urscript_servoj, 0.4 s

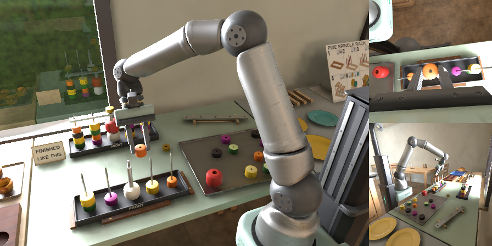R joints 72 26 21 97 10 82 38, 338 -317 203, 2 50 -87, 100 -4 -1, 33. Torso joints 470. Base. Camera 467 358 718, -31 -79 -53, -93 36 1
servoj([1.2503, 0.4490, 0.3696, 1.6873, 0.1792, 1.4368, 0.6689])
rq_move(178)
set_torso([0.470])
set_base([0.000, 0.000, 0.0000])

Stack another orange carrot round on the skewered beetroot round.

servoj([1.0992, 0.6260, 0.3905, 1.4288, 0.1539, 1.4850, 0.7973])
rq_move(186)
